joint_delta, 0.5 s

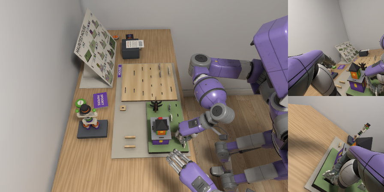R joints 123 12 -84 117 52 -102 95, 468 74 68, 6 0 -100, 100 5 6, 0, tips 14 39 124, 23 53 125, 6 54 125, -10 42 56. L joints 113 83 -58 105 134 -54 -19, 498 248 231, 12 -56 -82, -70 53 -47, 96, tips 15 12 123, 21 -106 124, 4 -106 125, -13 -107 122. Torso joints 313. Base. Camera 629 485 887, 2 -62 -78, -100 -4 0

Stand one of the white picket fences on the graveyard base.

R521486464483516510523500t502512496i499494498m500495498r500500501 L498501499500501502497500 T501 B500500500
